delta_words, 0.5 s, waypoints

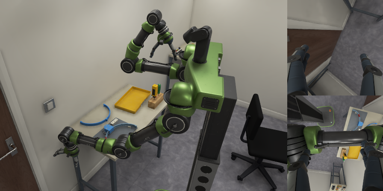R 142 566 1249, 0 100 0, -96 0 27, 126, tips 0 -75 146, 12 74 147, -12 74 147. L -445 1156 939, -46 88 13, 85 48 -24, 126, tips 0 75 145, 12 -74 147, -12 -74 147. Base. Camera 2132, 2 57 82, 100 -4 0

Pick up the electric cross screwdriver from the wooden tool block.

R up 7 L up 8
